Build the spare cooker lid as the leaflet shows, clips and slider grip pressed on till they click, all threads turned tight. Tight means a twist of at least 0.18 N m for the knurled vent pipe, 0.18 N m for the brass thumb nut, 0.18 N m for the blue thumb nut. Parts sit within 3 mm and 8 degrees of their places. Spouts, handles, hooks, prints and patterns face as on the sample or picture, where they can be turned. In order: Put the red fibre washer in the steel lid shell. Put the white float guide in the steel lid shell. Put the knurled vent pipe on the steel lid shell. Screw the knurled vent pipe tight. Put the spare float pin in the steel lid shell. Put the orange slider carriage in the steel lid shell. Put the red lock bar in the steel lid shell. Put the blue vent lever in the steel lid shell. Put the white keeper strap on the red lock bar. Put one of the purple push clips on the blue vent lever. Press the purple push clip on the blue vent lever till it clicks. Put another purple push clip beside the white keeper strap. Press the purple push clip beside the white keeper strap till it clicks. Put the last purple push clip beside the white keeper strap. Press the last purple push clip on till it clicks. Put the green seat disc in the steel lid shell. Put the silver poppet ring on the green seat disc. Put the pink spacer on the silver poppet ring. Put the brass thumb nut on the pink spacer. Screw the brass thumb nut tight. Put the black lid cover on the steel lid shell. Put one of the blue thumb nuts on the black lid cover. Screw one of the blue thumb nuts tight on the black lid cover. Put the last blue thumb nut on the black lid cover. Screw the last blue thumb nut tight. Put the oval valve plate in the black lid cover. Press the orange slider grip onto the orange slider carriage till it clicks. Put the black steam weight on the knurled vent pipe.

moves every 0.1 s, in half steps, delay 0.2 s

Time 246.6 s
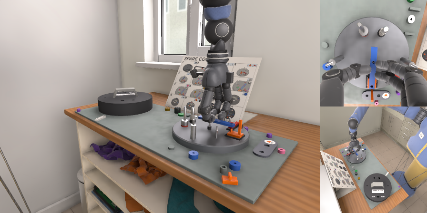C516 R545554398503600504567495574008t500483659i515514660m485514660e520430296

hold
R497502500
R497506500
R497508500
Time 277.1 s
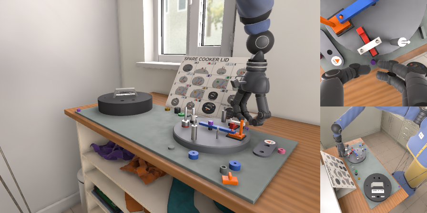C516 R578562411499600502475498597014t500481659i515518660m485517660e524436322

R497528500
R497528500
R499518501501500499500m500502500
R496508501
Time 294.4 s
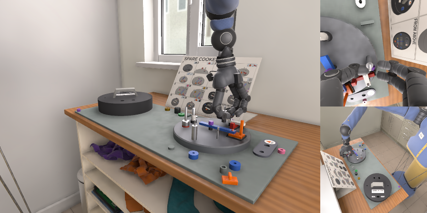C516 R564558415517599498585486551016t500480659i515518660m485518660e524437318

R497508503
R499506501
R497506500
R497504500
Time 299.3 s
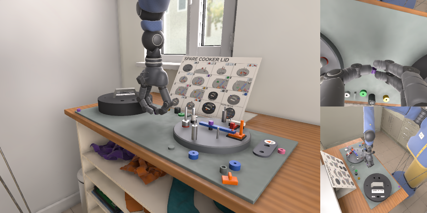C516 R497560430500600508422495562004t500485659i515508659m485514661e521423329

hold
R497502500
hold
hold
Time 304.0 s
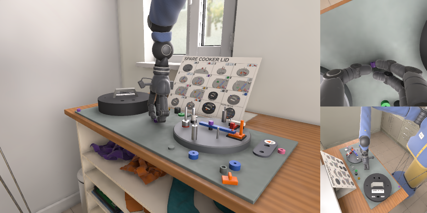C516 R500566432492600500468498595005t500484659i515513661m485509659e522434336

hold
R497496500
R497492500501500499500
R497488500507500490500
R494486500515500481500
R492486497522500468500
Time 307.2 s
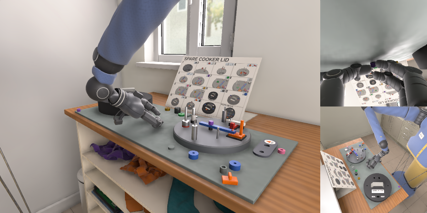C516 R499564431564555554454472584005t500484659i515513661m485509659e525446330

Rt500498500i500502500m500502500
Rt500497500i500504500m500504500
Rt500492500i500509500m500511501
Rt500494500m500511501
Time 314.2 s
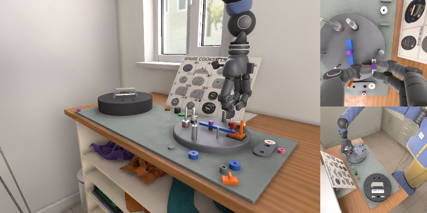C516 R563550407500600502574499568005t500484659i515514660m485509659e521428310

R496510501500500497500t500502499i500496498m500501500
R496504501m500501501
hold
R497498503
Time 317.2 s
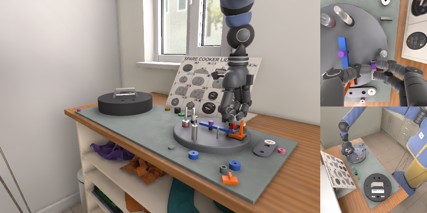C516 R563557407502600502574497567005t500484659i515514660m485509660e523434310

Rt500497500i500503500m500503500
Rt500495500i500505500m500505500
Rm500505500
Rt500498500i500502500m500506500
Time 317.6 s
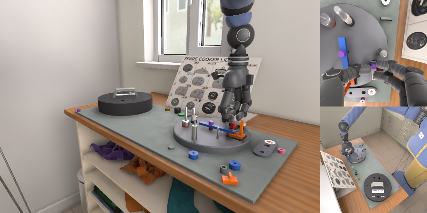C516 R563557407502600502574497567008t500483659i515515660m485511660e523434310

hold
hold
hold
Rt500501499m500501500
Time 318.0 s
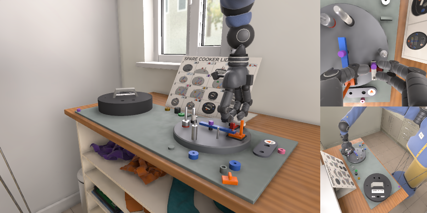C516 R563557407502600502574497567016t500479659i515519661m485517660e523434310

R499494501
R497488500t500501500
R497482500e498490504
R499478501
R498478504
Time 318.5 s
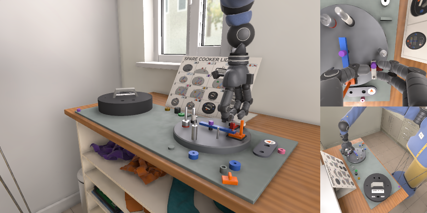C516 R563556407502600502574498567016t500480658i515519661m485518660e522433310

R498484507
R502488514
R508494520
R508500520
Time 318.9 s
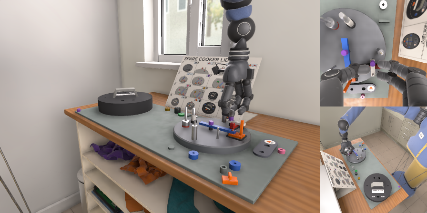C516 R563553408502600502574497567016t500480659i515519661m485518660e522431311

R504504516
R501506507
R499508501
R497508500
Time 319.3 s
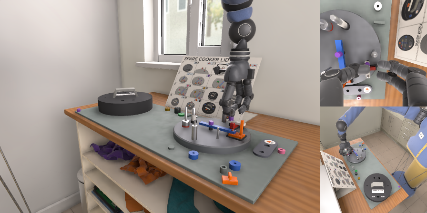C516 R565554411502600502574498567016t500480659i515519661m485518660e522431315

R496508501
R496510501
R497512503t500499501
R497514503t500498502
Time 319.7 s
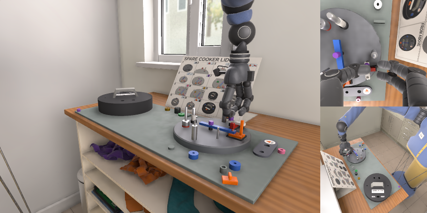C516 R565555411502600502574498567015t500481657i515519661m485518660e523432315

R497518503
R499518501t500498504
R499520501t500497505
R497522503t500497506
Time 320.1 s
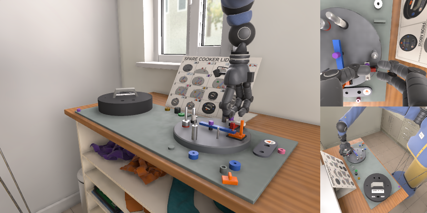C516 R565556411501600501574498567015t500481655i515519661m485518660e523433316

R497524503t500496507
hold
Rt500496508
Rt500495509
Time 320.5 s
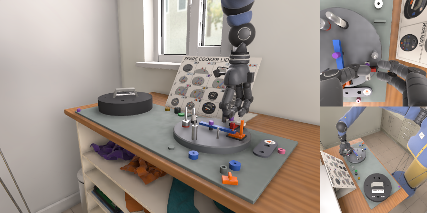C516 R565556411501600501574498567015t500482655i515519661m485518660e523434316

hold
R499520501t500496505i500499499
R499514501t500498502i500497498m500498499
R497510503t500501501i500495498m500496499
R496504501t500503500i500495498m500496498
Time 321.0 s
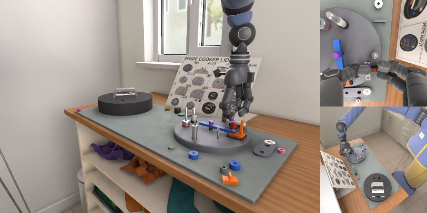C516 R565556411501600501574499568015t500481656i515518660m485518660e523434317

R496498501m500497499e500498497
R497496500t500498504i500503501m500503501
R496486501t500497505
R494468500t500495505
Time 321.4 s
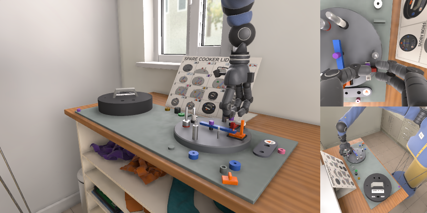C516 R565556411501600501574498567008t500484655i515514658m485515658e523433316

R484450504500498500500t500497502i500502501
R469432510500496500500t500499500
R440438524500492500500t500501499e491466503
R406464534499488499500e494474511
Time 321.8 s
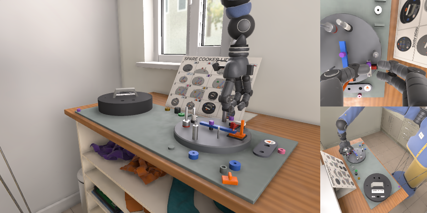C516 R564549412502600502573498568016t500479660i515518660m485518660e522430315

R384486544499484499500e498488518
R378498546499484501500e501498527
R377506545500484503500e501502533
R376508543500484503500e500500535
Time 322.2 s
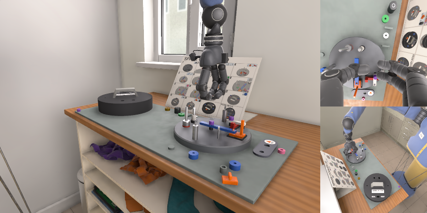C516 R543542419503600502566497575015t500480659i515518660m485518660e521423316

R376504546501484501500
R376504546500484500500
R374508545499482501500
R376506546500482503500e497504564
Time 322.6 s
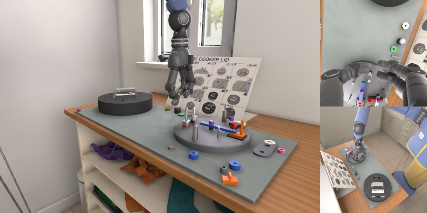C516 R517543429502600502557497582015t500480659i515518660m485518660e520422324

R377506545500484503500e492500571
R377506545500484503500e491504575
R374506545501484501500e488508580
R374506545500484500500e485506586
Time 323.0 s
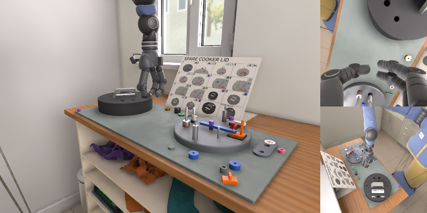C516 R491545439502600502546498589015t500480659i515518660m485518660e519422339

R376506546500484500500e481506590
R377506545500484503500e475510593
R377506545500484503500e471510594
R377504545501484501500e465510597
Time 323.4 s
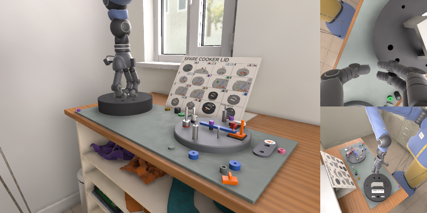C516 R464547449502600502535497594015t500480659i515518660m485518660e515422359

R377506545500484500500e459512602
R376506543500484500500e453512602
R374508545501484501500e448512599
R379510543501484501500
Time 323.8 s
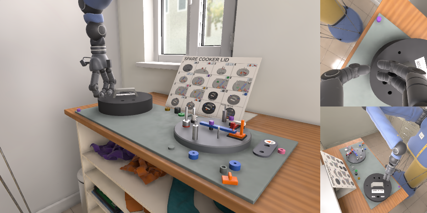C516 R438548459501600502523498597015t500480659i515518660m485518660e507423381

R396522538499486501500
R420540529499488501500
R449550518501492501500
R476546506
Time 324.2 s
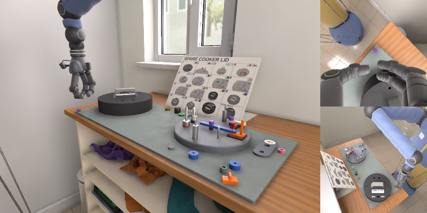C516 R414552468501600502512498599015t500480659i515518660m485518660e494426404

R494530500e503524506
R499514499e503508500
hold
hold
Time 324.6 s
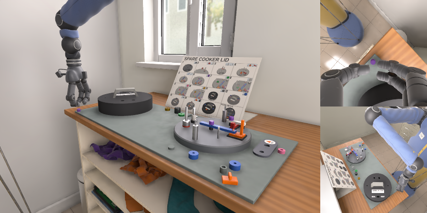C516 R410561469500600502510498599015t500480659i515518660m485518660e491433411

hold
R499512501t500497500i500504500m500503500
R499526501
R497528500
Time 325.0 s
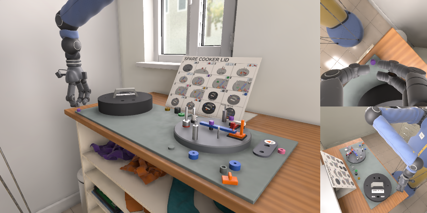C516 R410561469500600502510498599015t500480659i515518660m485518660e491433411

R499522499
hold
hold
R497498500
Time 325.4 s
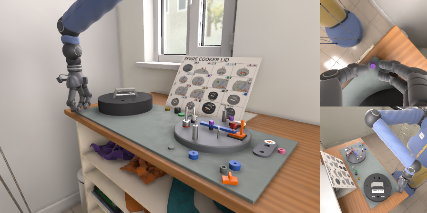C516 R410567469500600502510498599021t500477659i515522660m485521660e491438412

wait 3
R500498500
hold
R499500499
hold
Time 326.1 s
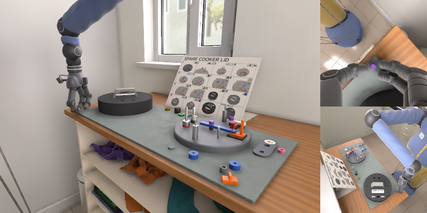C516 R410567469500600502510498599022t500477659i515522660m485521660e491438412

hold
hold
Rt500507499i500495500m500495500
hold
Rt500506500i500495500
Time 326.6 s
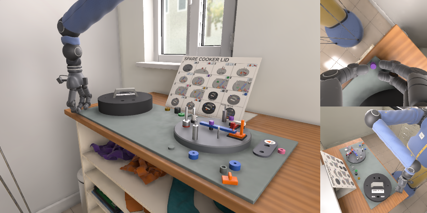C516 R410568469500600502510498599021t500478659i515522660m485521660e491438412

Rt500503500i500495500m500495500
Rt500502500i500495500m500495500
Rt500498500i500499500
Ri500501500m500495500
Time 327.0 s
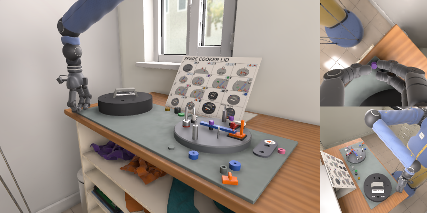C516 R410568469500600502510498599009t500484659i515516660m485515660e491438412

Rm500495500
Rt500499500
Rt500501500i500498499m500501500
Rt500504499i500496499m500500499
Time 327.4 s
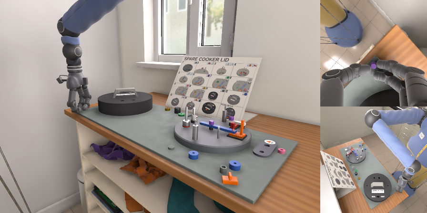C516 R410568469500600502510498599008t500482658i515516660m485509660e491438412

Rt500506500i500495500m500498500
Rt500501500i500499500m500500501
Rt500501499i500498499m500499500
Rt500502498i500497497m500499499
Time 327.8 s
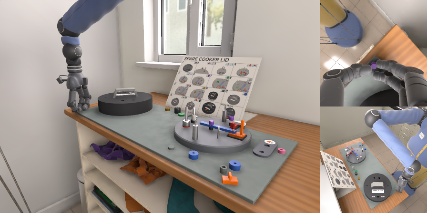C516 R410567469500600502510498599005t500485659i515515661m485508660e491438412

hold
Rt500504498i500496498m500497499
hold
hold
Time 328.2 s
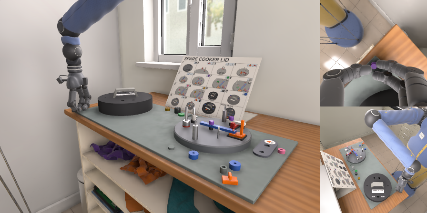C516 R410568469500600502510498599004t500484658i515515660m485508659e491438412

R497484500
R500466500
R510446496
R526436487e518450461
